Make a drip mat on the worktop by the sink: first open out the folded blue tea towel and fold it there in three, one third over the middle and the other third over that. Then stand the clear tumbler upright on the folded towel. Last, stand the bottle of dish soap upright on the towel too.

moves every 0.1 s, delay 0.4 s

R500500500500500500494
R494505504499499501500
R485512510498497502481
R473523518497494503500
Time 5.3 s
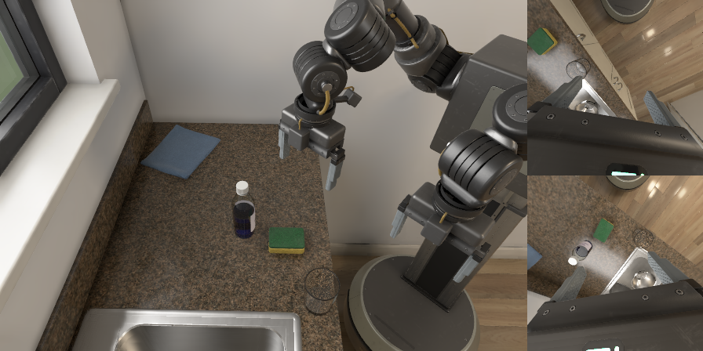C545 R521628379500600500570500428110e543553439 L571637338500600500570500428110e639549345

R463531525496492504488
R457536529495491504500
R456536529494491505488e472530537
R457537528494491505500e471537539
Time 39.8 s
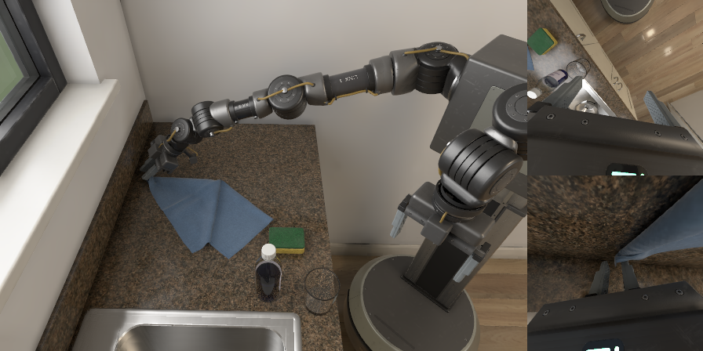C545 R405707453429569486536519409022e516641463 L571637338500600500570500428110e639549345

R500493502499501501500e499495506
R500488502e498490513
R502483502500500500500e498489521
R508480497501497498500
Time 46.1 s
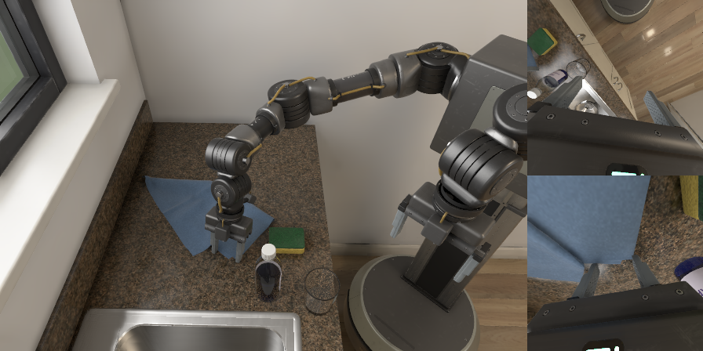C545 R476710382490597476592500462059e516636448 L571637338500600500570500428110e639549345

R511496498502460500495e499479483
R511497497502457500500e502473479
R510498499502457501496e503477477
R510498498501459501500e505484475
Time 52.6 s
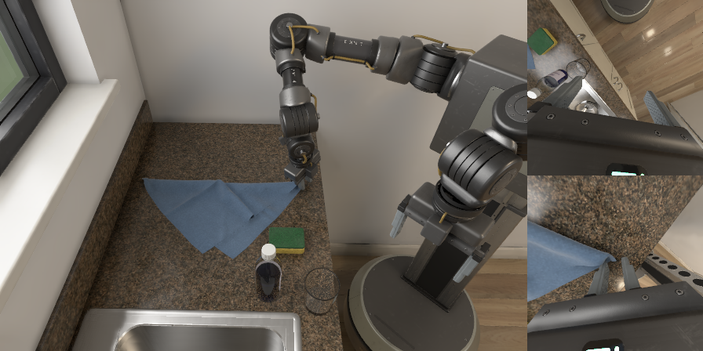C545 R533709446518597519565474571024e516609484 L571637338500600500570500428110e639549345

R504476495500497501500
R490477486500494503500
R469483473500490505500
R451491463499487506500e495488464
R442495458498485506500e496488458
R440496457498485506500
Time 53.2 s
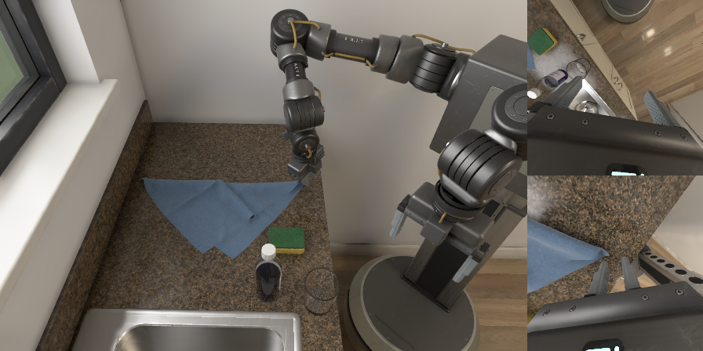C545 R535703446517597519565475572024e516607485 L571637338500600500570500428110e639549345

R441496458497484507500
R441497458497484507504
R440500457497484507500
R441503457496484507504e503503456
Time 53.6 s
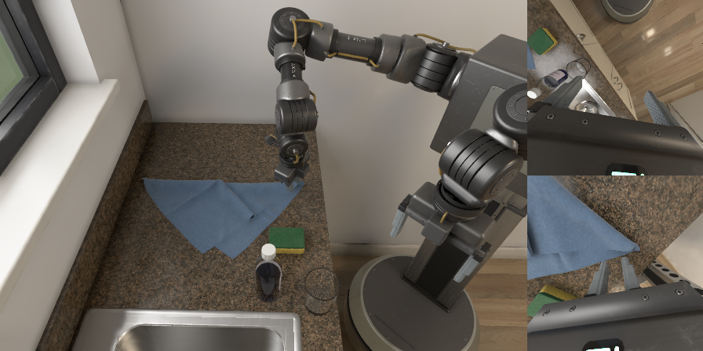C545 R519698433507598519554480582024e515602473 L571637338500600500570500428110e639549345

R440505456495483507500e504508457
R440506456495483507505e504520459
R441507458495483507500e506528455
R444509460495484506500e511531450
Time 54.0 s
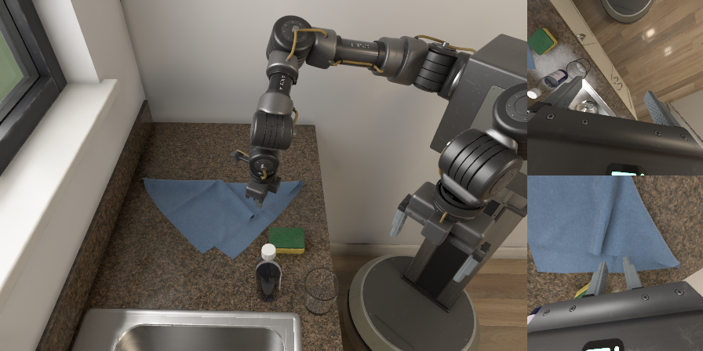C545 R493697414494599515534487593031e515601452 L571637338500600500570500428110e639549345

R452508465496486505500e514534447
R462507472497489504500e519536449
R478504483498493503500e515527467 Le501503501
Re507511486
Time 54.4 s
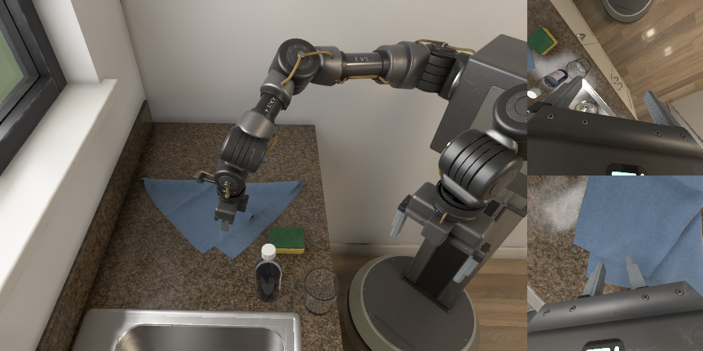C545 R473699399485599508516495599036e517607439 L571637338500600500570500428110e639549345

R497498500
hold
hold
R500507497
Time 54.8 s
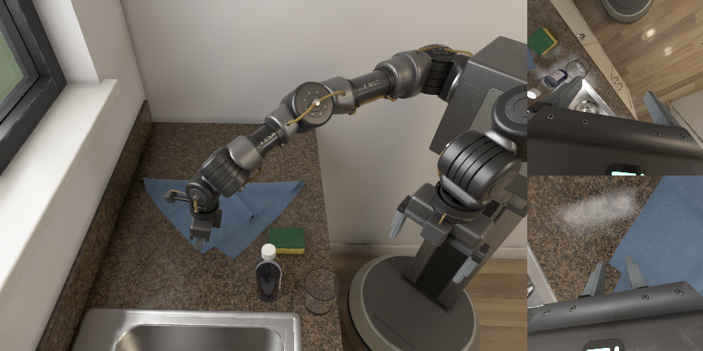C545 R458702387481598501500499600036e524620420 L571638337500600500570500428110e639550345

R501514496501500500500
R502519495502500500500
R500519496502501501500
R500515497
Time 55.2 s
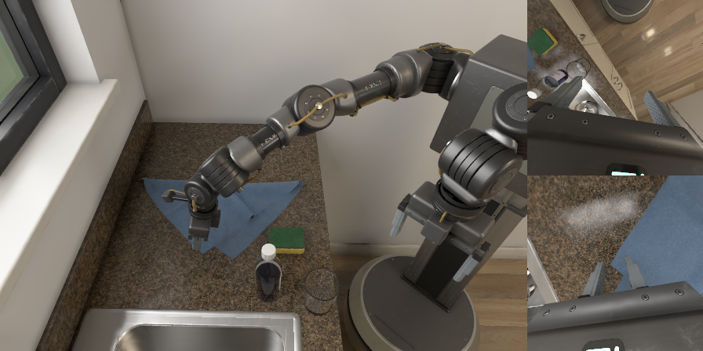C545 R457702387480598500500500600036e524621419 L571637338500600500570500428110e639549345

R500512499501500500464
R500505501
R501502503
R500501504
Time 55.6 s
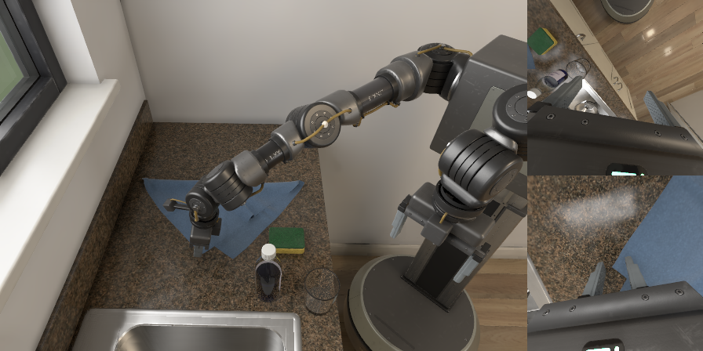C545 R458708386480598502500498600036e528628414 L571637338500600500570500428110e639549345

R500502504
R500502504e498500502
R500502504
R500502505
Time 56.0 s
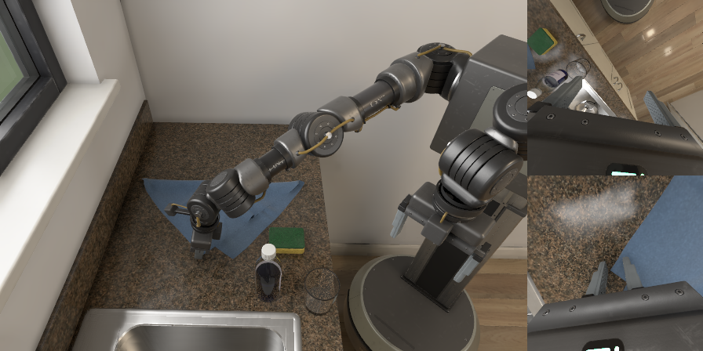C545 R458711386479598503500497600014e529631413 L571637338500600500570500428110e639549345

R500500506
R499493509
R499483511
R499476511
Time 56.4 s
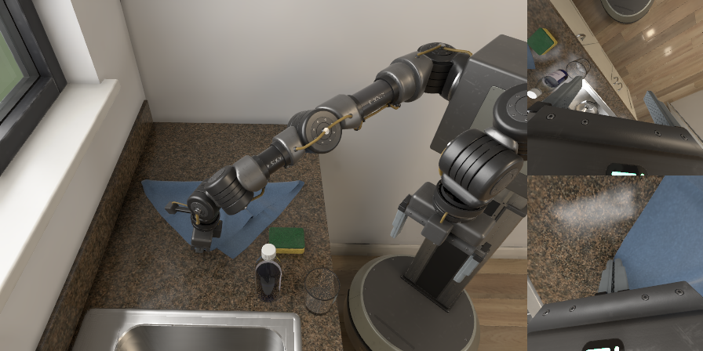C545 R458711387479598503500497600002e528630414 L571637338500600500570500428110e639549345

R501474509
R501483506
hold
R501500500500500500500
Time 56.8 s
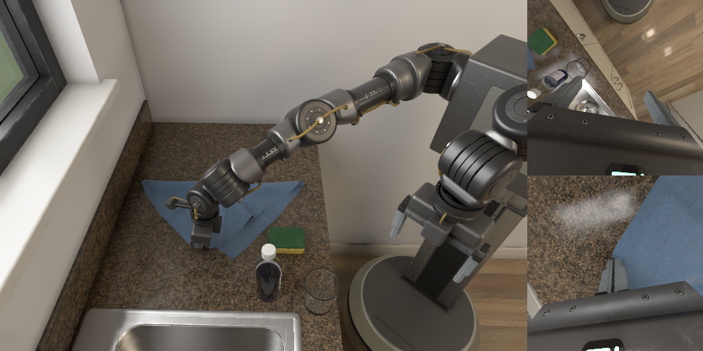C545 R457707390479598503500497600002e524623420 L571638338500600500570500428110e639549345

hold
hold
hold
hold
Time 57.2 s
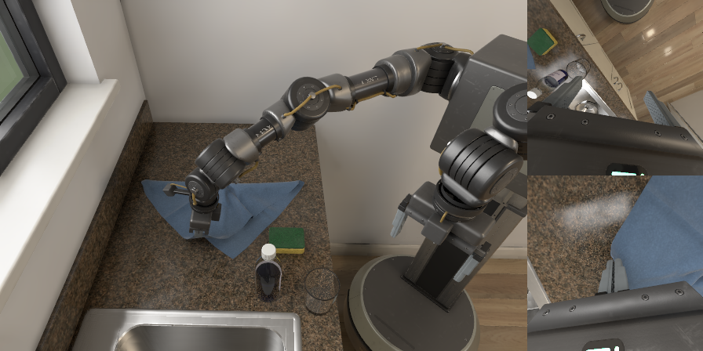C545 R457701393479598503500497600002e522619424 L571637338500600500570500428110e639549345

R499489508500499500500
R497478517500498501500
R495462529499496501500
R496456536499495501500
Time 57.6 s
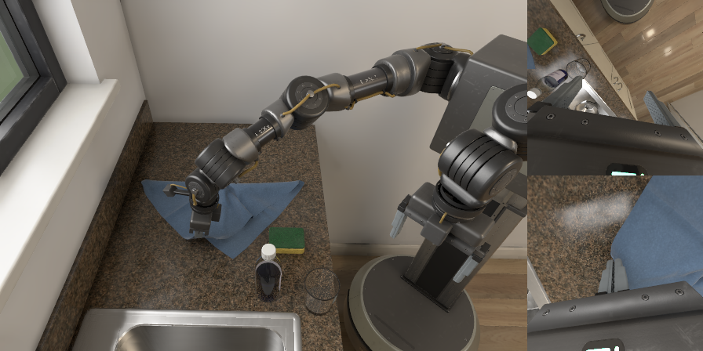C545 R457701393479598503500497600002e522619424 L571637338500600500570500428110e639549345

R496451540499494501500
R497455541500494501500
R497459545499493501500
R497466550499493500500
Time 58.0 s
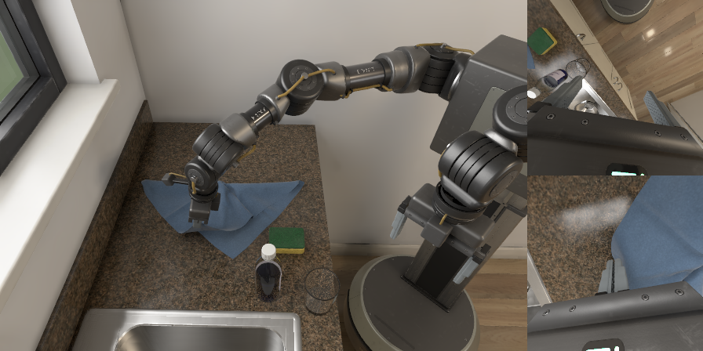C545 R456694398478598502497497600002e518611434 L571638337500600500570500428110e639549345

R498472555499493500500
R499476558500493501500
R500481559501493501500
R500486558502494500500
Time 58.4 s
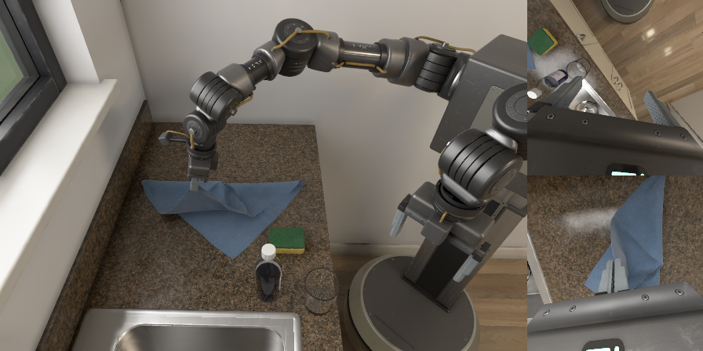C545 R455676415476597499489498599002e516599456 L571637338500600500570500428110e639549345

R500497557505496499500
R500508556509499498500
R500522557514501497500
R500530556516502497500
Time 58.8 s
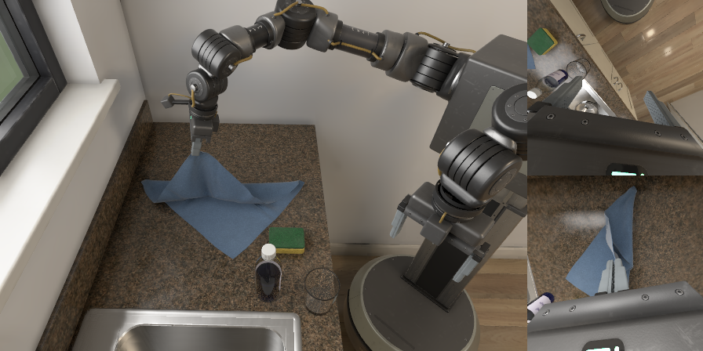C545 R454665440476597496478499598002e518594482 L571637338500600500570500428110e639549345

R500534556518503497500
R501534556518502497500
R501533553517502497500
R501533550515501497500
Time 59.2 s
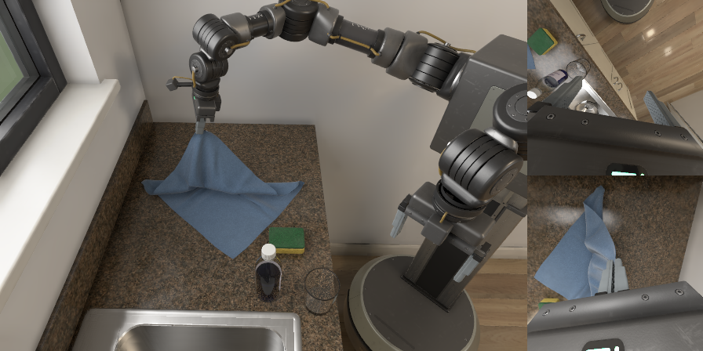C545 R453668460478597505476489597002e519596488 L571637338500600500570500428110e639549345

R501531542512501498500
R501530536509500498500
R501530532507500499500
R501529530505500499500e499524504
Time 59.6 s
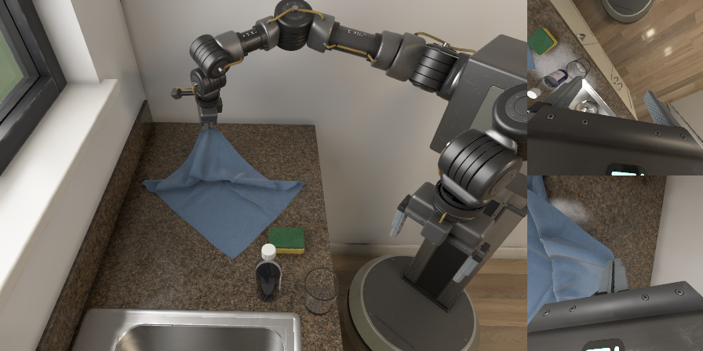C545 R453681482483594529478468592002e518602487 L571637338500600500570500428110e639549345

R501529528505500499500e500526505 Le500500499
R502528527504500499500e500526504
R501524523504500500500
R501518518503500500520
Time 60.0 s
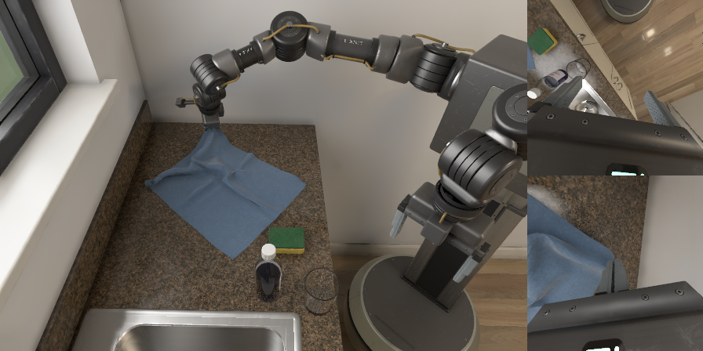C545 R453694497486590542478456587002e516610487 L571637338500600500570500428110e639549345

R501509510
R501503506
hold
R500499501
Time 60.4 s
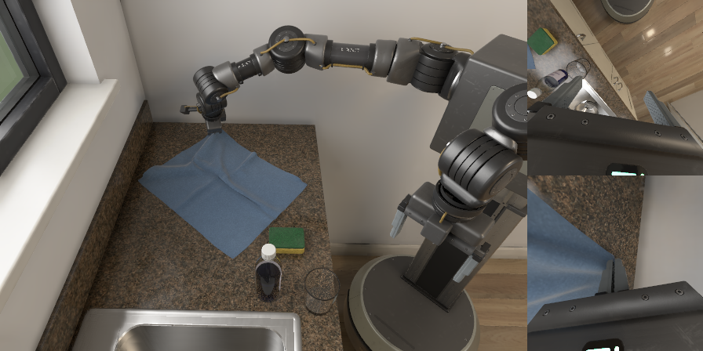C545 R454705508487587547477451584002e516620488 L571637338500600500570500428110e639549344

hold
hold
hold
hold
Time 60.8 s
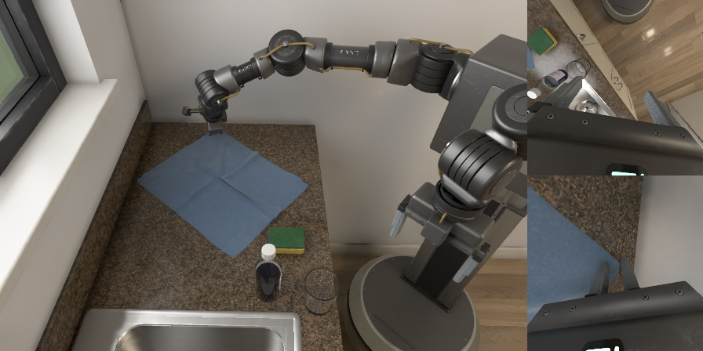C545 R454708511487587548477450584022e517622488 L571637338500600500570500428110e639549344

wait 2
R500491496
R499482492499500501500
R493475483494499503500
R484474476488498506500
R471481467479496509500
R460489460472494512511
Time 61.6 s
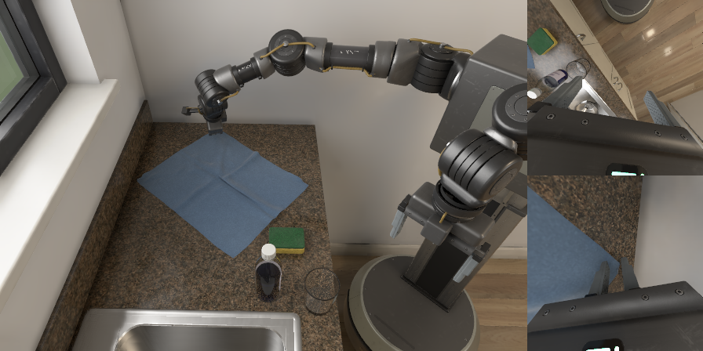C545 R454707511487587548477450584022e517621488 L571637338500600500570500428110e639549345

R455500456470492513500
R455507455472491512515
R463510461478491510500
R472508469483492508500
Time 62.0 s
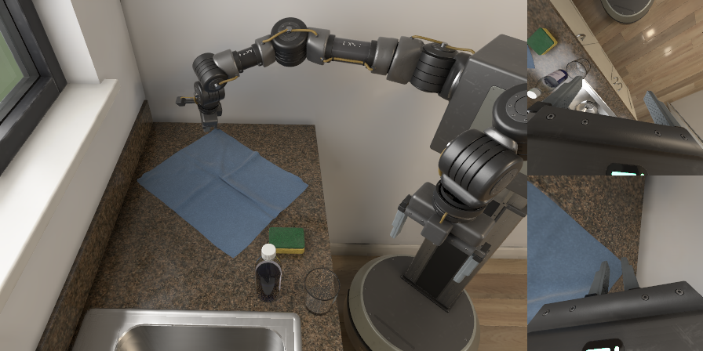C545 R448698502479592534478462590022e518615492 L571637338500600500570500428110e639549344

R485504482490495505500
R494501493
hold
hold
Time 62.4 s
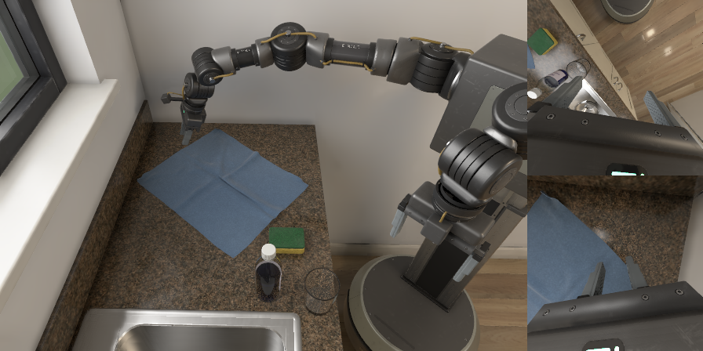C545 R430699484463593493470495595038e517621489 L571637338500600500570500428110e639549345

hold
R500507500499491501500
R499512501498483502500
R499515502498480502500
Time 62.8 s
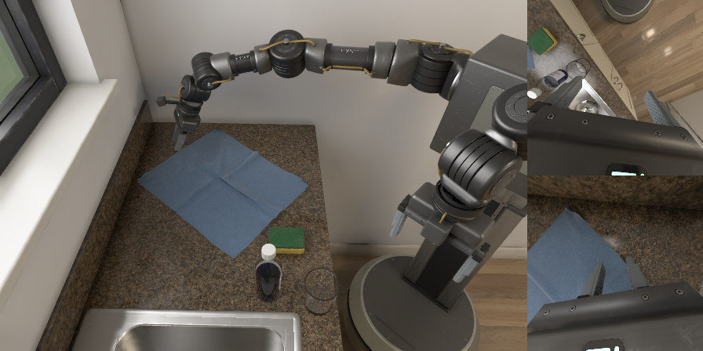C545 R427700481460591486467500594038e517622488 L571637338500600500570500428110e639549345

R498513501497481502500
R498512501497483502500
R498511501498483502500
R500511501499488501500
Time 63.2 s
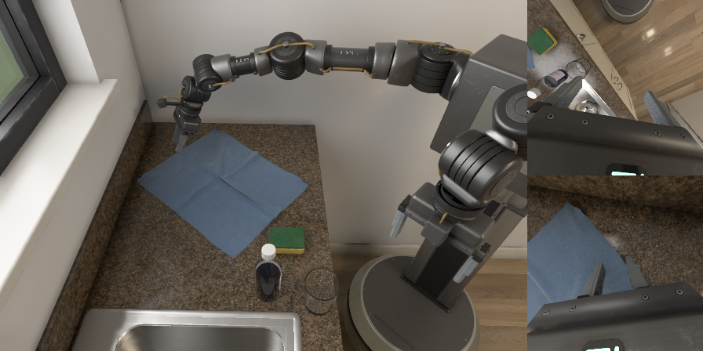C545 R427702481461590481457501590038e517625488 L571637338500600500570500428110e639549344

R503512500500493500462e507518509
R503508499e502501512
R503504498e499488510
R502503497
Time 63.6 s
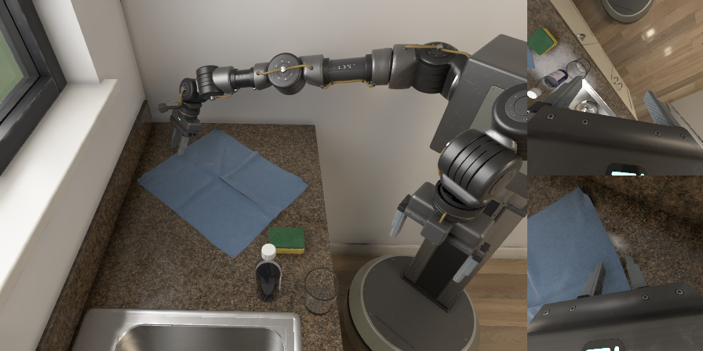C545 R426708481466588468434502575038e517639481 L571638338500600500570500428110e639549344

R501503497
R502503496
R503503496
R504503496
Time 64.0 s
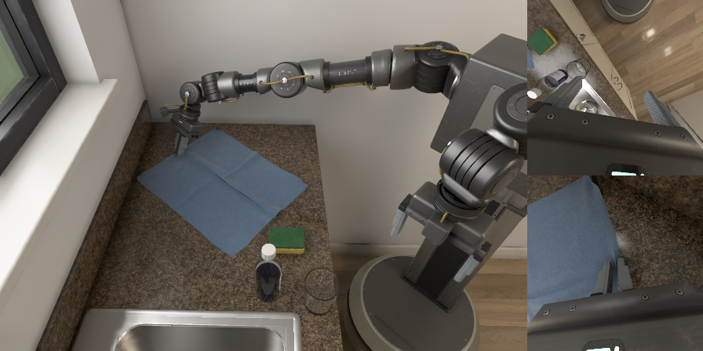C545 R427710481467588466432502573005e518639484 L571637338500600500570500428110e639549344

R504502496
R505495495e500487506
R506486495
R509478493
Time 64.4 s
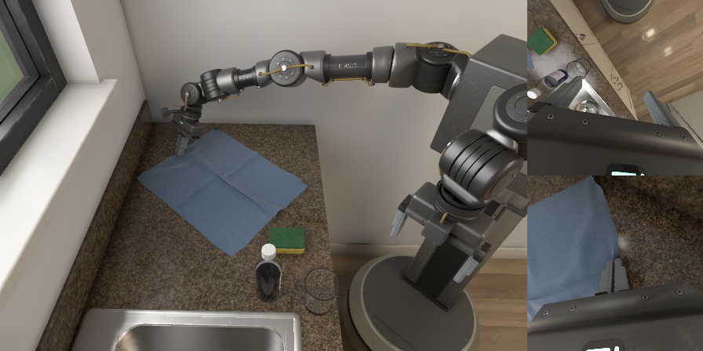C545 R428710480467588466432502573002e518633487 L571637338500600500570500428110e639549344

R510474494
R508481496
R504490498
hold
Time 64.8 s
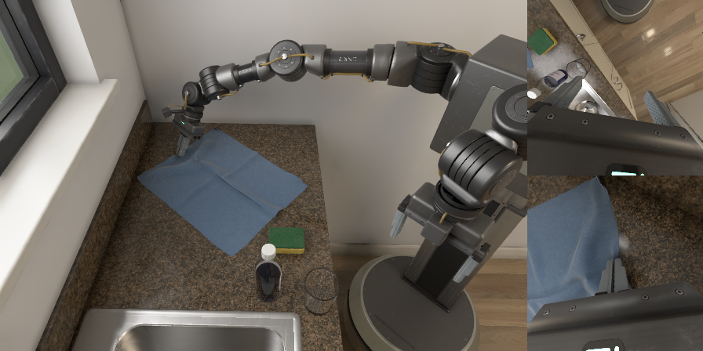C545 R430708478467588466432502573002e518627491 L571638338500600500570500428110e639549345

hold
hold
hold
hold
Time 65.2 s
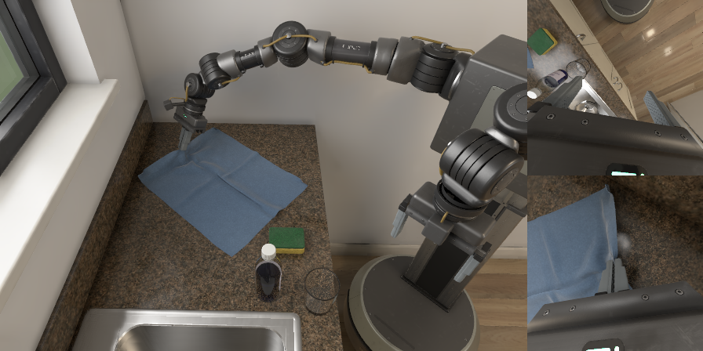C545 R433701477467588467432502573002e519619496 L571637338500600500570500428110e639549345

hold
hold
hold
R505492493501500499500e501496502
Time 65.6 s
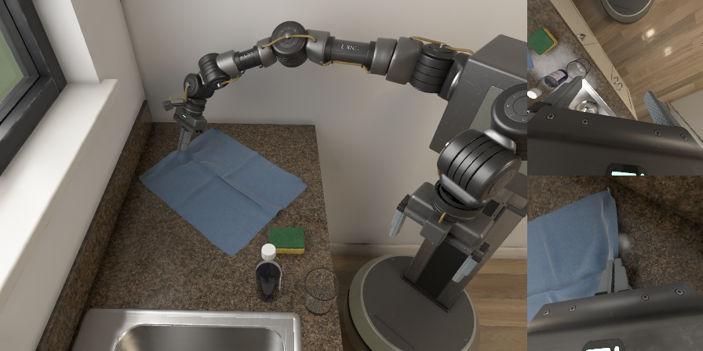C545 R432701477467588467432502573002e519619496 L571637338500600500570500428110e639549345

R511482486502501498500e503489505
R519472477504501496500e503482507 Le500500500
R526468472506500495500e504480508
R533470468507500494500e505480508
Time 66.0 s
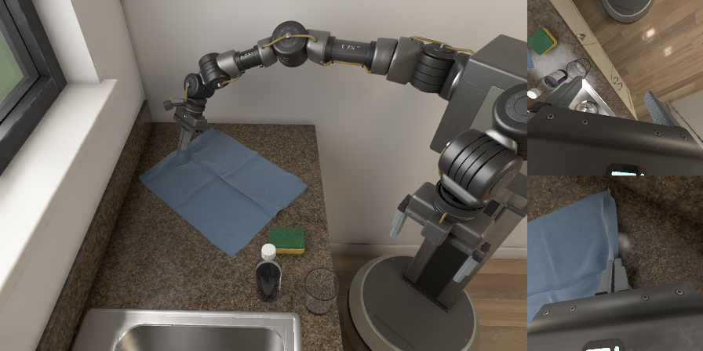C545 R433701477467588467432502573002e519619496 L571637338500600500570500428110e639549345

R537476467507500493500
R539491469507500493500
R538503468506500494500
R537517470506500494500
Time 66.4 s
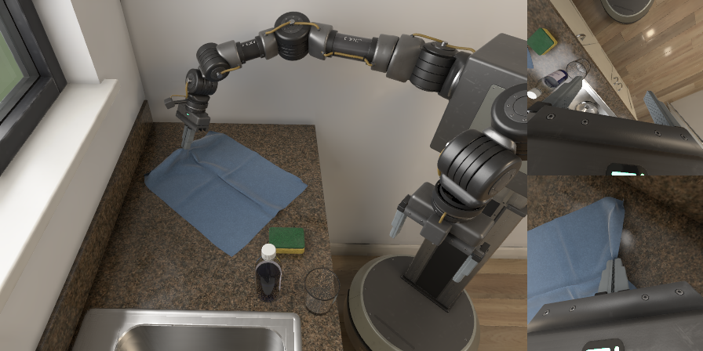C545 R439692469470591471433501574002e520613499 L571638338500600500570500428110e639549344

R535526471505500494500
R533530473504500494500
R530531475503500495500
R525530480503500497500
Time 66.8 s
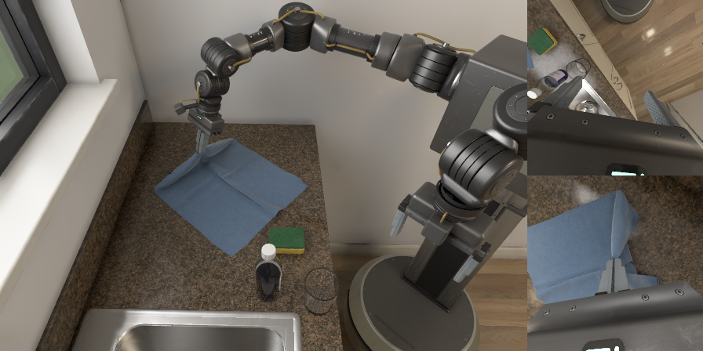C545 R454687457478595480433500574002e521609501 L571637338500600500570500428110e639549345

R521528483502500498500
R516522487e497503492
R513516490500500499522e498503494
R508508493
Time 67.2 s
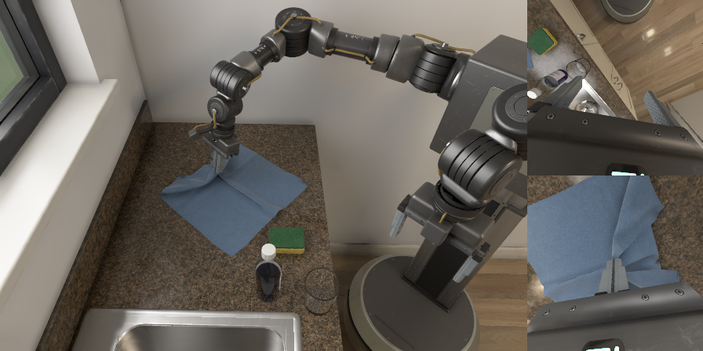C545 R467698446485598486433500574002e519611496 L571637338500600500570500428110e639549345

R505502496
hold
hold
hold
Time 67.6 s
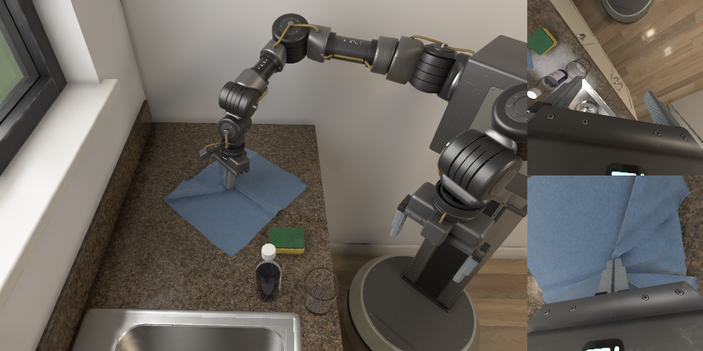C545 R474708440487598488433500574003e518614492 L571638338500600500570500428110e639550345

hold
hold
R503490498
R503481496500502500500
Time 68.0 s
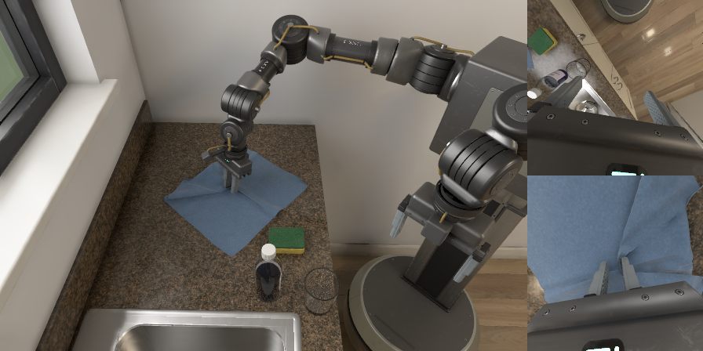C545 R475708440487598488433500574024e518614492 L571637338500600500570500428110e639550345

R494476498499513502500
R480479504498526504500
R465485511497538506500
R455490515497545508504
R451496518498549509500
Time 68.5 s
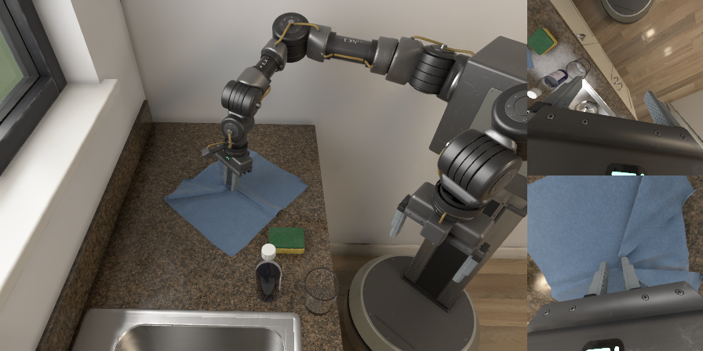C545 R475703439487598488434500576024e518612493 L571637338500600500570500428110e639550345

R452499517500549509510e490501463
R452503516502550509500
R454505515503547509503
R462507513504540507500
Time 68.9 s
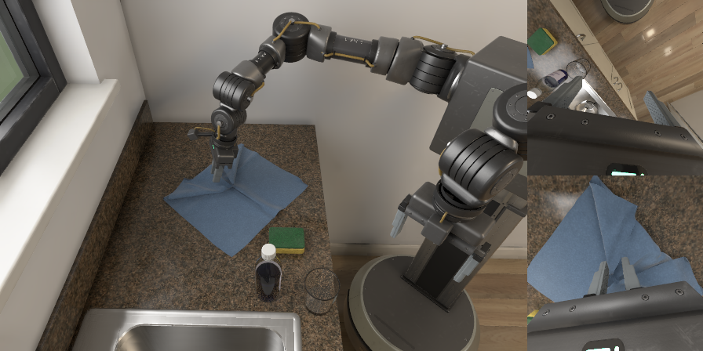C545 R461698443473596495482500598028e518612491 L571637338500600500570500428110e639550345

R471507511504532505500
R482503505503520504500
hold
hold
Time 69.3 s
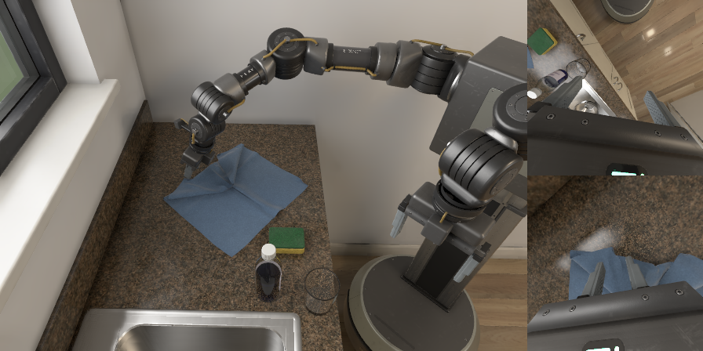C545 R443699450467593517546500589038e514614473 L571637338500600500570500428110e639550345

hold
R500500501
hold
hold
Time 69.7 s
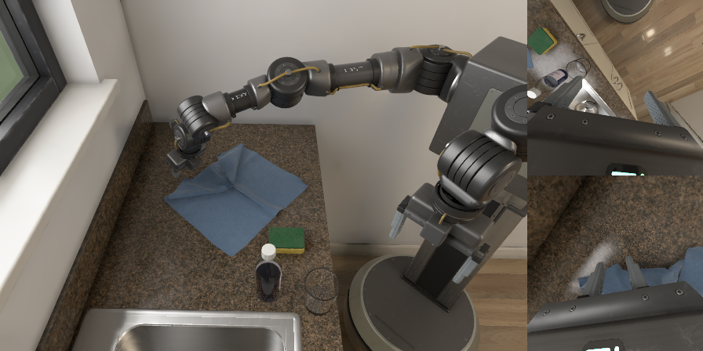C545 R437700451468591528566500576038e514622452 L571638338500600500570500428110e639550345

R500500499
hold
R500500500
hold
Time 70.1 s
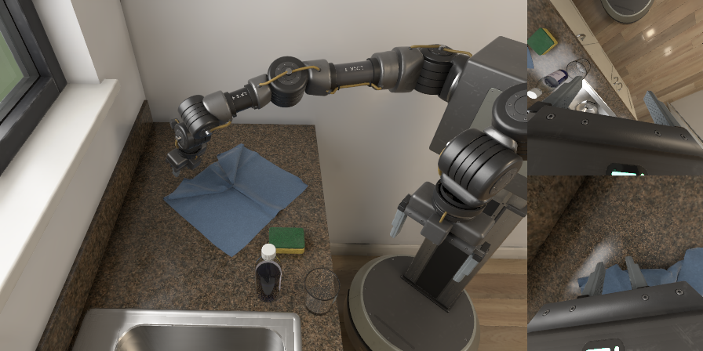C545 R436700452468591528565500576038e514622452 L571637338500600500570500428110e639550345

hold
hold
R500509497
R500519495e503514487
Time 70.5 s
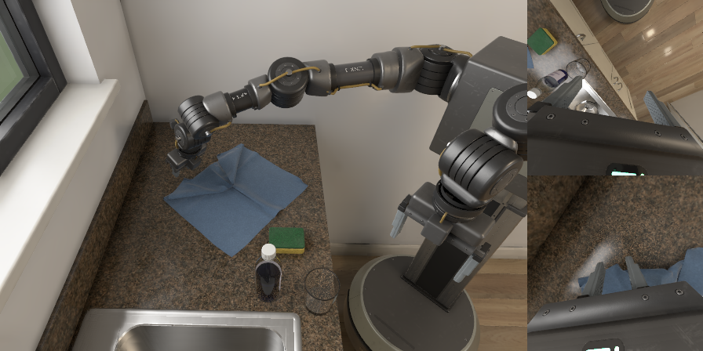C545 R436700452468591528565500576038e514623452 L571637338500600500570500428110e639550345

R500525495
R499521496
R499513498
hold
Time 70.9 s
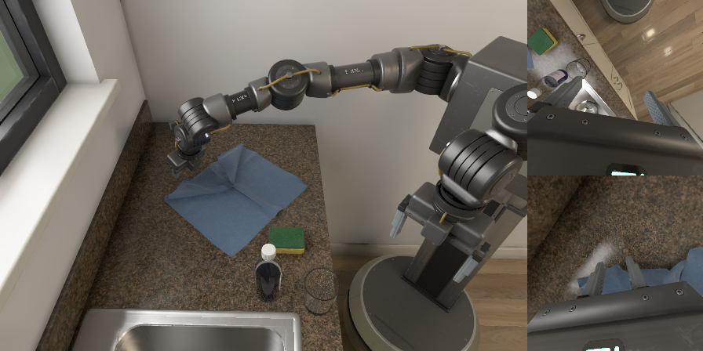C545 R436704451468591528565500576038e515626449 L571637338500600500570500428110e639550345

hold
hold
hold
R500501500
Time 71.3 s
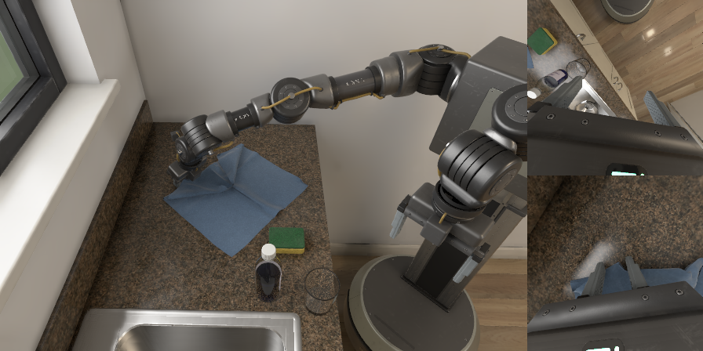C545 R436710450468591528565500576038e516631444 L571637338500600500570500428110e639550345

R501502500500500500462
R501502500
R501502499
hold
R501502498
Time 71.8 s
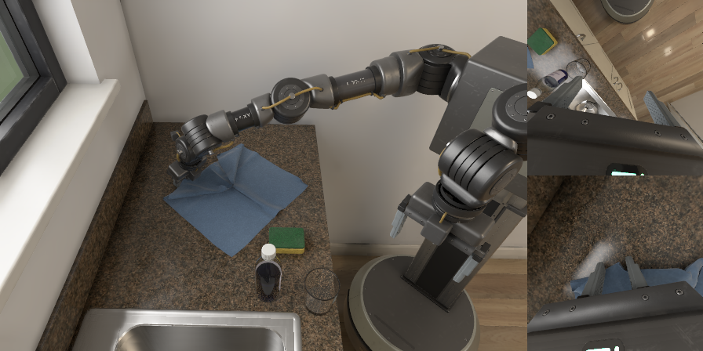C545 R436710450468591528565500576038e516631444 L571637338500600500570500428110e639550345

hold
R501502498
hold
R501501498
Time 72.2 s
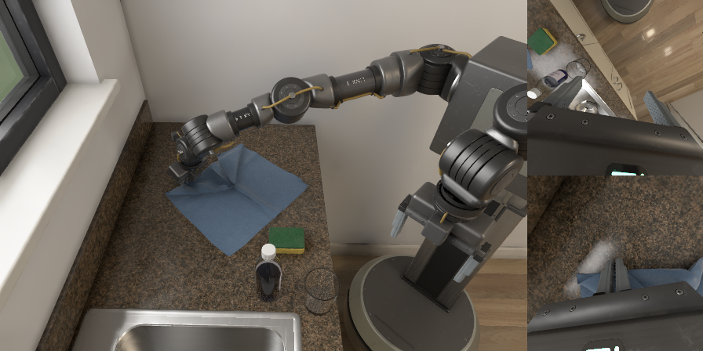C545 R436710449468591528565500576003e516631445 L571637338500600500570500428110e639550345

R502497497
R502490496
R502483495
R503477494
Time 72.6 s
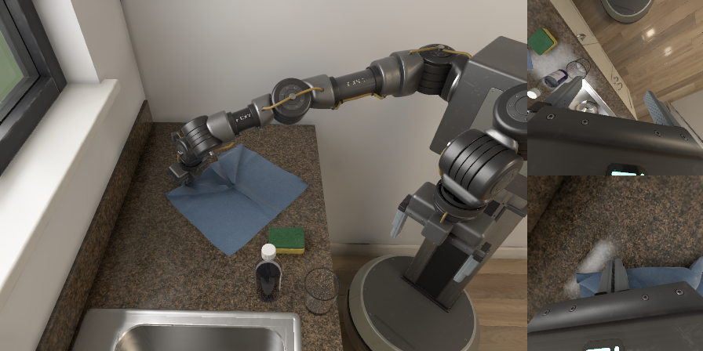C545 R436710449468590528565500576002e516631444 L571637338500600500570500428110e639550345

R503479494
R503483495
R501491497
hold
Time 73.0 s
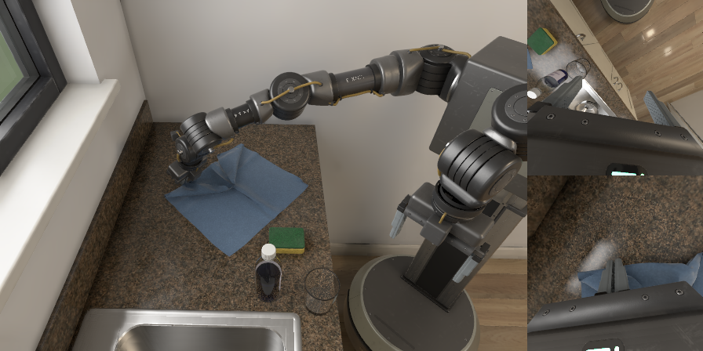C545 R437707447468591528565500576002e515627446 L571638338500600500570500428110e639550345

hold
hold
hold
hold
